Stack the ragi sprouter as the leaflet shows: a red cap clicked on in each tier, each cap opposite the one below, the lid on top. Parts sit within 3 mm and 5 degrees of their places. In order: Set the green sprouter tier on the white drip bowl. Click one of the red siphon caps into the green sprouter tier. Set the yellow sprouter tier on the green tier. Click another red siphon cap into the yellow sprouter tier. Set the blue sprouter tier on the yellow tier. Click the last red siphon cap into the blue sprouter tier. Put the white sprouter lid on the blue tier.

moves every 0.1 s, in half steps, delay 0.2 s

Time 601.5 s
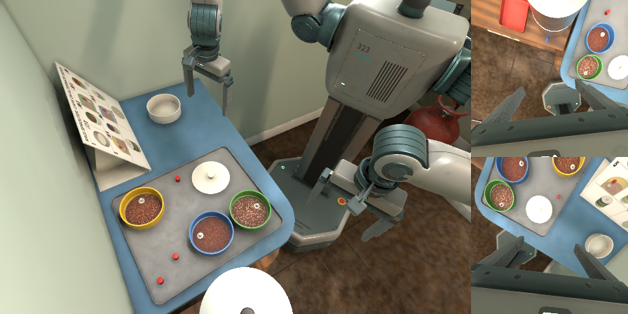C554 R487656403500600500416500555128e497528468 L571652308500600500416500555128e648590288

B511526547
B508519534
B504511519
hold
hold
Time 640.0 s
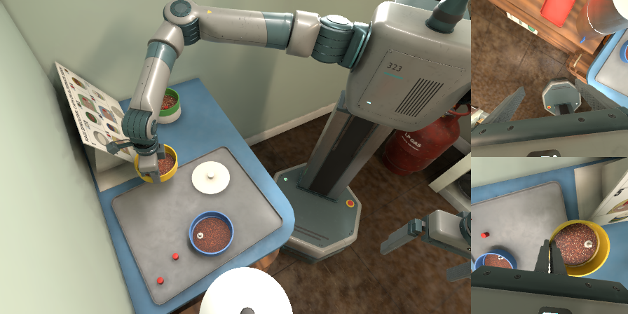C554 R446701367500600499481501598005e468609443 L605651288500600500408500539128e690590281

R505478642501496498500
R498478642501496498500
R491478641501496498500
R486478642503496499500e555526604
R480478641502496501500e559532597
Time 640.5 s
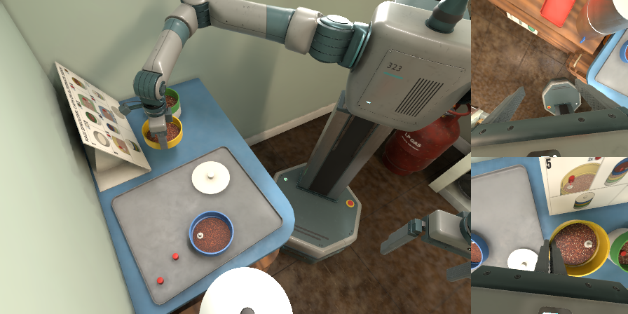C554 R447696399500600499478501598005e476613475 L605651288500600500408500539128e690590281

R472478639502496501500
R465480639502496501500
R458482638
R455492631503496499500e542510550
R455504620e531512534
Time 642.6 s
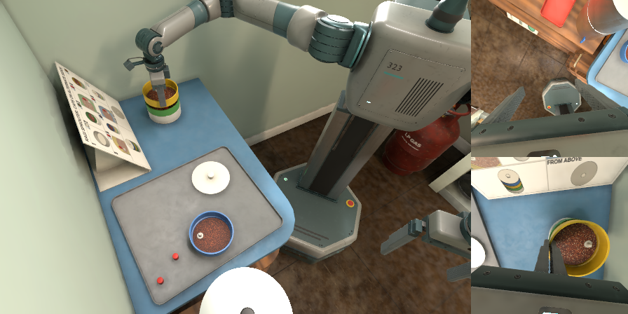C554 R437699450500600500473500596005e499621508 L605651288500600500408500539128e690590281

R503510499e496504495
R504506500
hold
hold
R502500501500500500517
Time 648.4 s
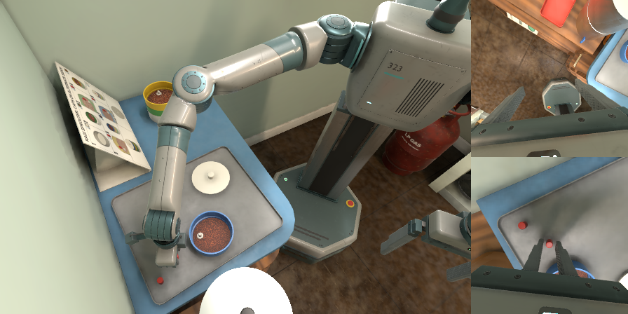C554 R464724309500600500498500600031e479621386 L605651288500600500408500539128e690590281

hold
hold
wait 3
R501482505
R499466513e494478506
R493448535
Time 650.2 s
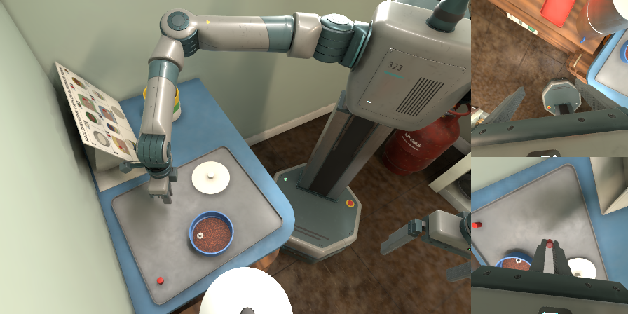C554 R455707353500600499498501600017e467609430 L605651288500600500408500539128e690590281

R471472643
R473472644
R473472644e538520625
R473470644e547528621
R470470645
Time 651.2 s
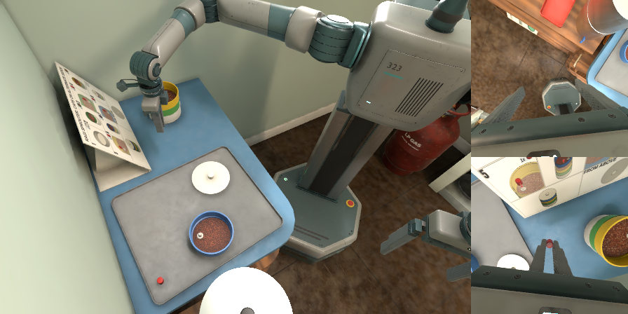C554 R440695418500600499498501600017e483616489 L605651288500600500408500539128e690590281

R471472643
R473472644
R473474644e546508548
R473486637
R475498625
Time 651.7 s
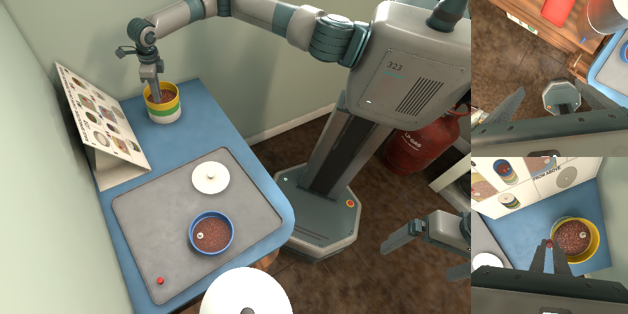C554 R433689451500600499498501600017e496620506 L605651288500600500408500539128e690590281

R482510598
R488514567
R495510536
hold
hold
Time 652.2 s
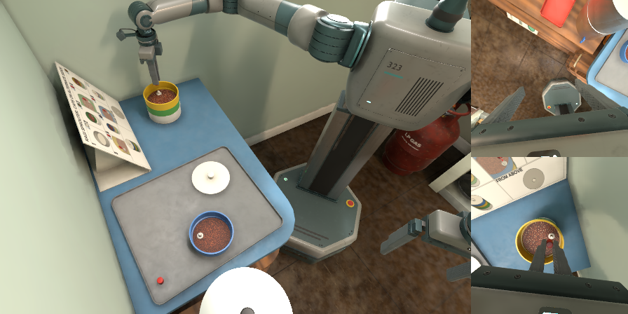C554 R428690474500600500498500600017e504621513 L605651288500600500408500539128e690590281

hold
R503516499
R503536499e498514496
R503544499499502502500e498516496
R500542500e498516496
R502534501e498510496
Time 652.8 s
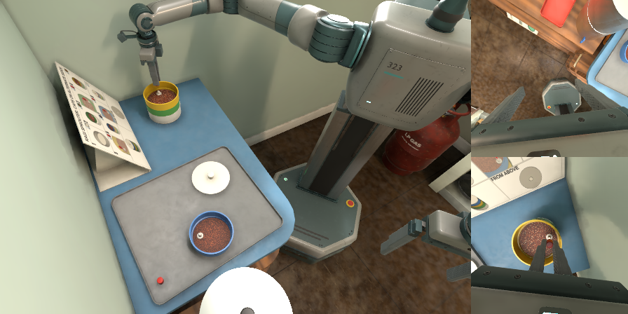C554 R428694474500600500498500600017e504621513 L605651288500600500408500539128e690590281

R503528502e496508495
R502522501e496506495
R502522501e494506494
R503520499e496508495
R503518499e496506495
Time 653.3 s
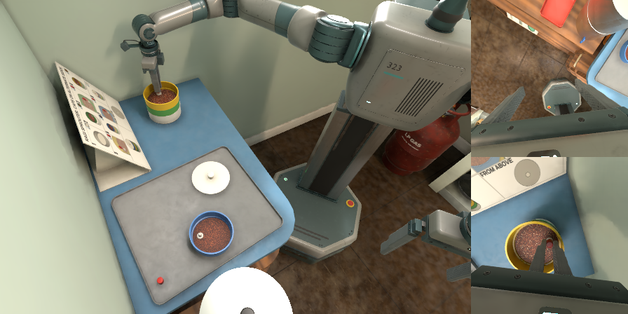C554 R428701474500600500499500600017e504624513 L605651288500600500408500539128e690590281

R502514501e496508495
hold
R503504502
R503494502
R503492502
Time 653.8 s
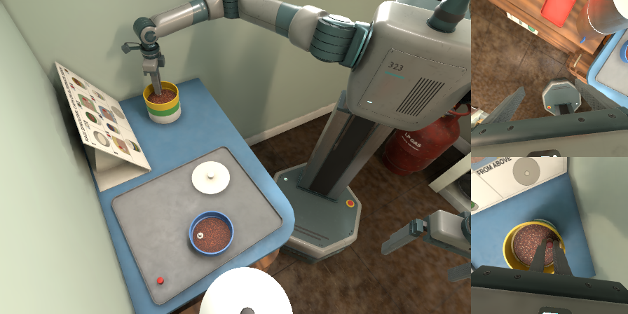C554 R428704474499600500499500600017e504625512 L606651288500600500408500539128e690590281

hold
R504490500
hold
hold
hold
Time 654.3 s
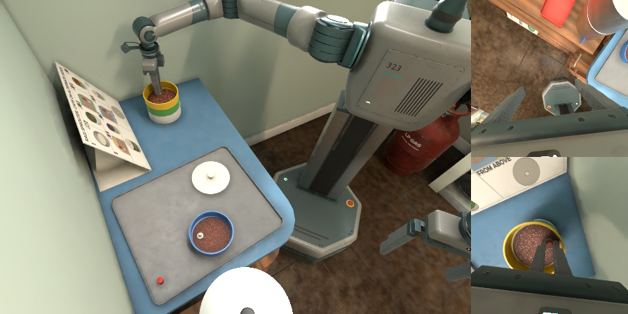C554 R428703474500600500499500600017e504625513 L605651288500600500408500539128e690590281

hold
R503502499
R504504500
R504504500
R503500502500500500515
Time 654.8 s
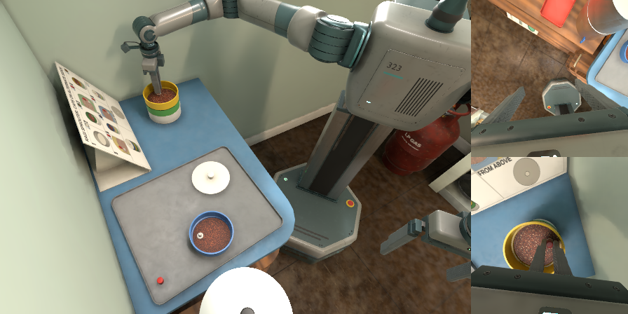C554 R428703474500600500499500600017e504624513 L605651288500600500408500539128e690590281

R502500501500500500508
R502498501
hold
hold
hold
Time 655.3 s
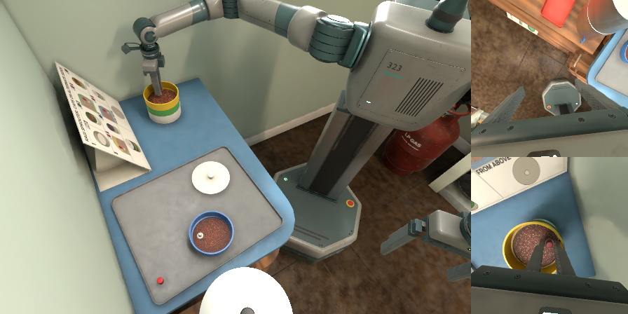C554 R428704474500600500499500600025e504625513 L605651288500600500408500539128e690590281

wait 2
R502480501
R503460499
R508436491
R516424477500500500503e499484502
R528436449e495488497
R540460419e489494491
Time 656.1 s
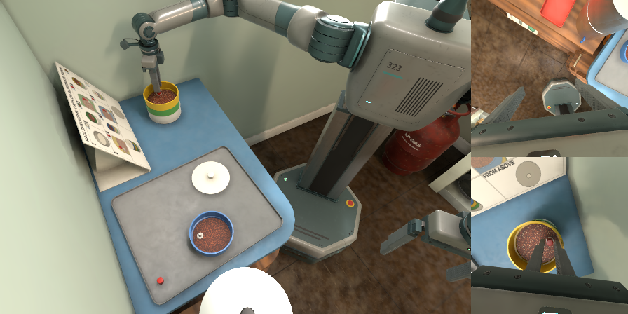C554 R428698474500600500499500600025e504623513 L605651288500600500408500539128e690590281

R551486393e479500481
R559502379e473502475
R563510373e467498469
R566514372e459496460
R567516370e454498452
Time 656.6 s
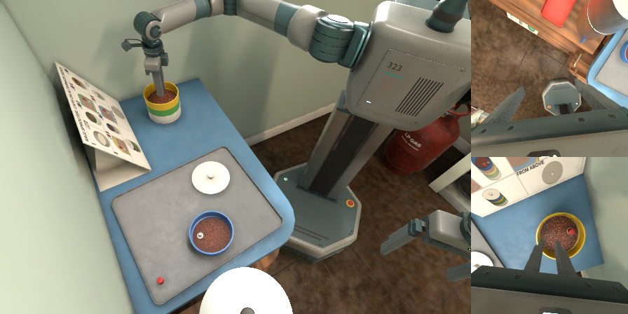C554 R437690455499600500499500600028e502621511 L605651288500600500408500539128e690590281

R565518369
R564518371
R564518371
R565518369
R565518369
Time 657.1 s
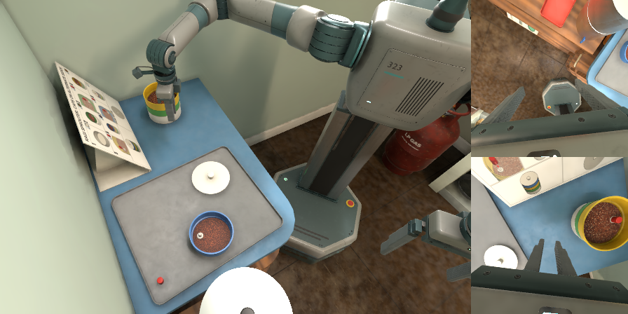C554 R450694429499600501499499600028e492620501 L605651288500600500408500539128e690590281

R566518372
R566518372
R564518371
R564518371
R564518371
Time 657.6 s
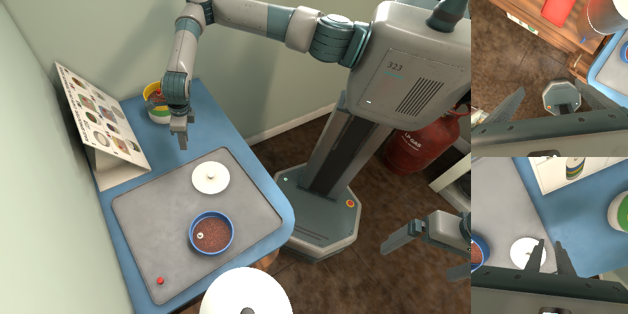C554 R465699397499600501499499600028e478614479 L605651288500600500408500539128e690590281

R564518371e464478351 Le496502500
R564518371e474480343
R563518373e484482342
R562524379e493494350
R557528392e502500367
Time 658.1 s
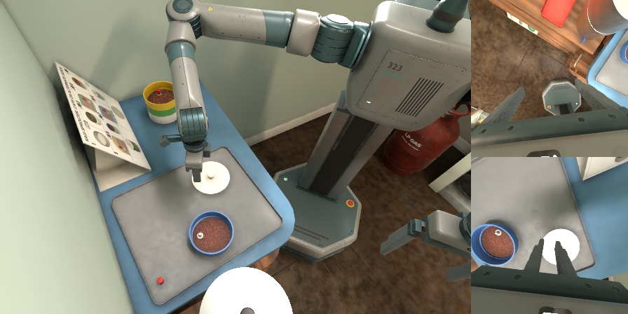C554 R479704367499600501499499600028e468609447 L605651288500600500408500539128e690590281

R544528417e505508396
R531522444e508508423
R517512471
hold
hold
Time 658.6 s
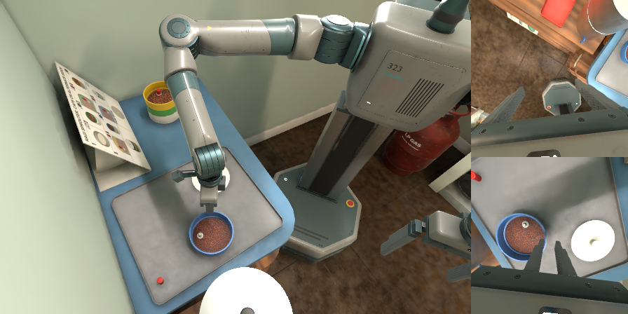C554 R490710345500600501499499600028e468609420 L605651287500600500408500539128e690590281

hold
hold
R503512499
R503526502
R505540503
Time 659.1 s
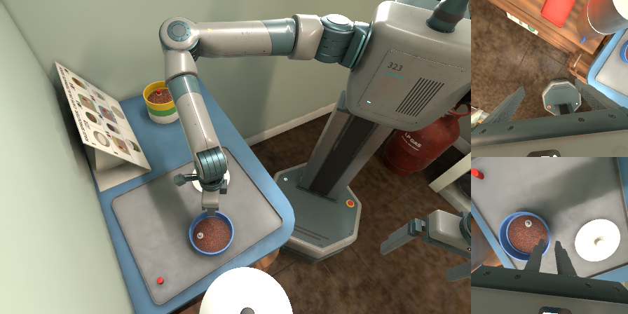C554 R491711344500600500499500600028e468609418 L605651288500600500408500539128e690590281

R505542503
R503536502
R502528501
R502516501
hold
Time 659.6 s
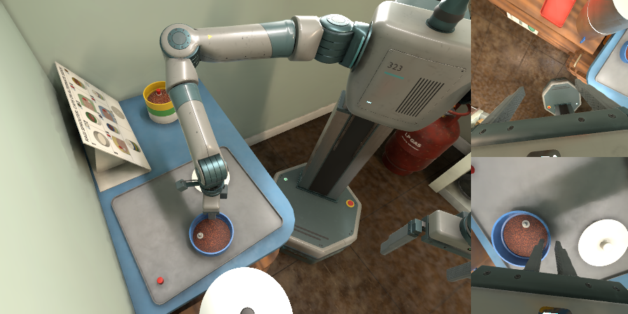C554 R491719344500600500499500600028e469612416 L605651288500600500408500539128e690590281

hold
hold
R502498501500498500472
hold
R502498501500500500500
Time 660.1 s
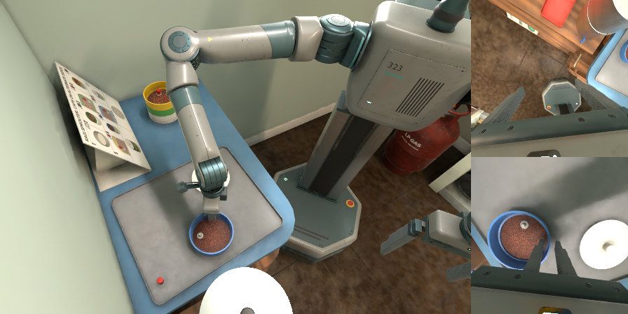C554 R491721344500600500499500600028e469614415 L605651288500600500408500539128e690590281

hold
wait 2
R500482504500498500500
R496464511500494500500
R483444532500484500500e493474544
R470436559500472500500e491472574 Le500502500
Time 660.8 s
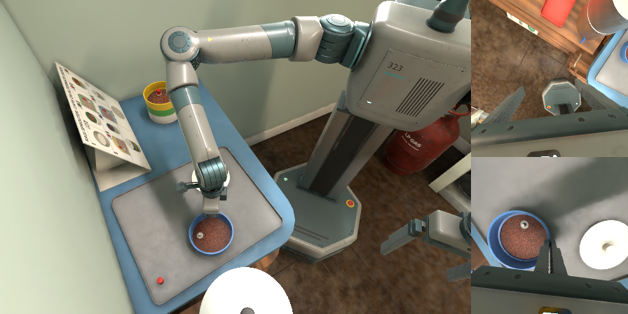C554 R491721344500600500499500600005e469613416 L605651288500600500408500539128e690590281

R451438587500456500500e494478605
R438448610500444500500e499490632
R431456622500436500500e506502643
R429460628500434500500e514510645
R428458627502434501500
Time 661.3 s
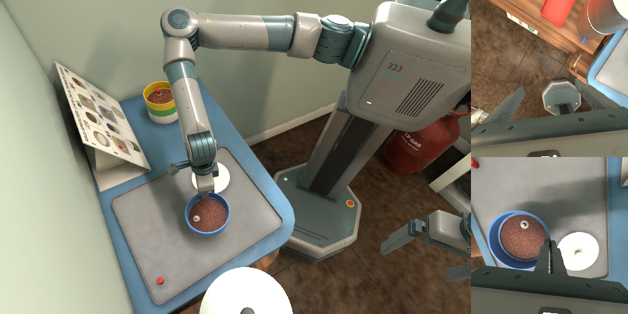C554 R482709358500600500473500596005e467609436 L605651288500600500408500539128e690590282

R428460627502434501500
R429458625502432501500
R428460627502432501500
R426458626501434503500e549528610
R425460628501434503500e550532597
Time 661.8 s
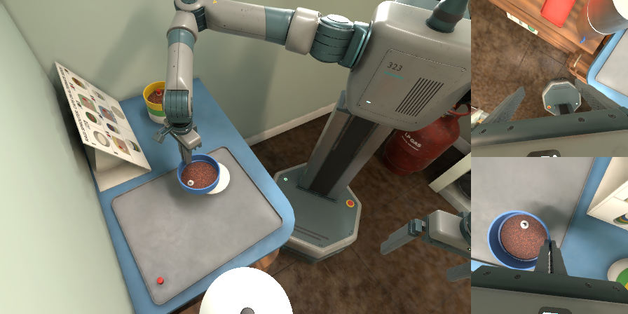C554 R466700386501600500429501570005e473612469 L605651288500600500408500539128e690590282

R427460629502434501500e550532585
R428460627502434501500e546526571
R426458626502434501500
R426458626502434501500
R425458628502434501500
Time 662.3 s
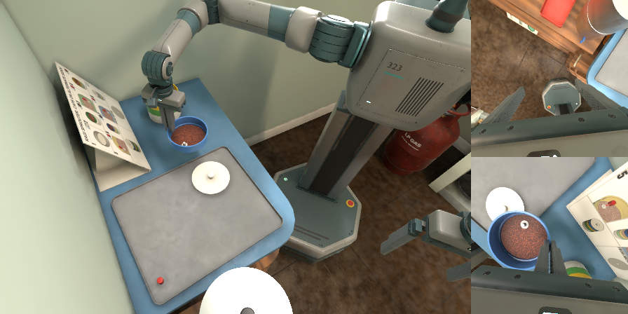C554 R449692415500600500403501525005e485619492 L605651288500600500408500539128e690590282

R426462626501434503500e528504535
R429474621501436503500e521508524
R435488610501442503500
R449502586502454501500
R465510560502468501500
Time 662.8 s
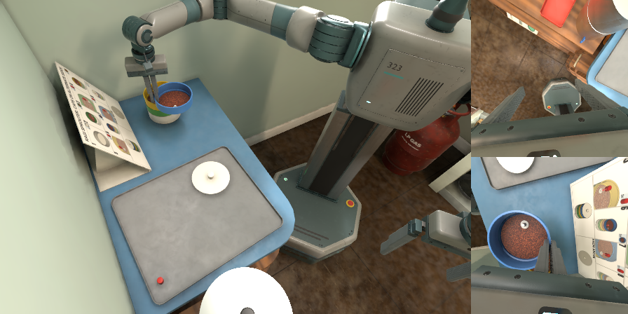C554 R432684442500600499403500474005e493621502 L605651288500600500408500539128e690590281

R481508533
hold
R500498504502498501500
hold
hold
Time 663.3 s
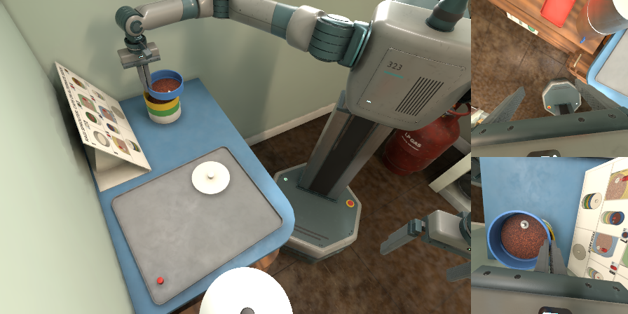C554 R424686455500600500412500453005e495621504 L605651288500600500408500539128e690590281

R487502506
R474508513
R466514515
R470518512
R482520510
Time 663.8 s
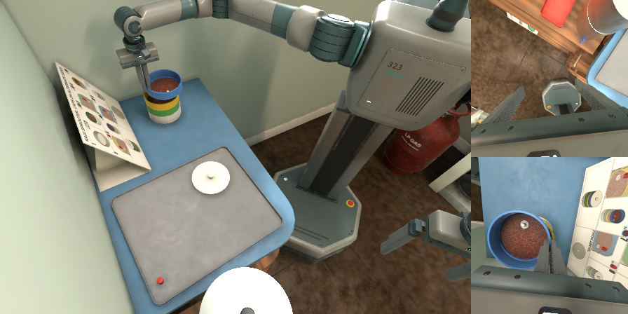C554 R422687456500600500412500452005e494620503 L605651288500600500408500539128e690590281

R494522506e493510491
R501518503e499508497
R502516501e499506497
R503514499
R503512499
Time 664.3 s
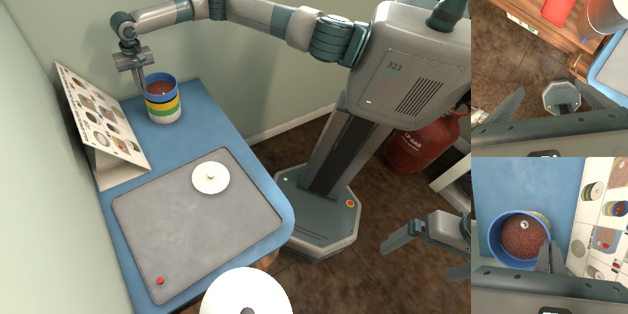C554 R418692458500600500412500452005e492621501 L605651288500600500408500539128e690590281

hold
hold
hold
R503500502500500500517
hold
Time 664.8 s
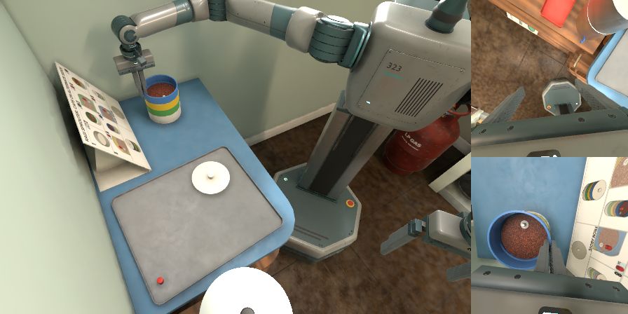C554 R418694458500600500412500452005e492621500 L605651288500600500408500539128e690590282

hold
hold
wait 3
R502478501
R504458498
R507440481499502502500
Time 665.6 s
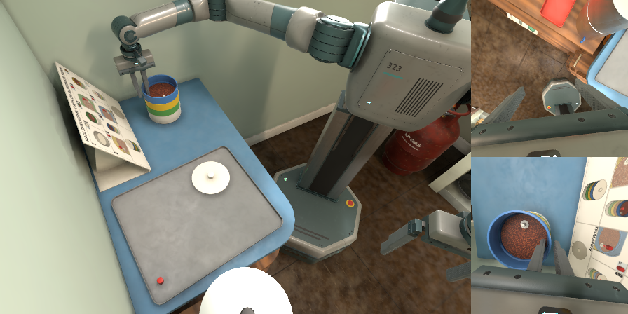C554 R418695458500600500412500452022e492621500 L605651288500600500408500539128e690590282

R514436457497506501509
R522456420498510499500
R528482389497514498500e467496457
R531506368497518498500
R535516358495520497500
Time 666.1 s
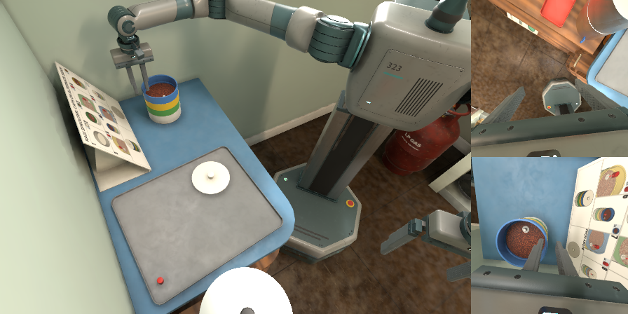C554 R419685453500600499411499454031e490619499 L605651288500600500408500539128e690590282

R537520355495520497500
R538520353494520499500
R538520353494520499500
R538522353492520498500
R536522352492520498500
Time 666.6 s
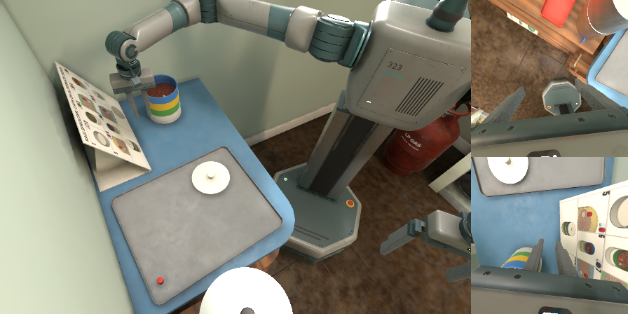C554 R426688419501600496405500469031e482616486 L605651288500600500408500539128e690590281

R536522352494520499500
R536522352494520499500
R536520352493518500500
R535520354493518500500
R535520354493520500500e477484377 Le496504500
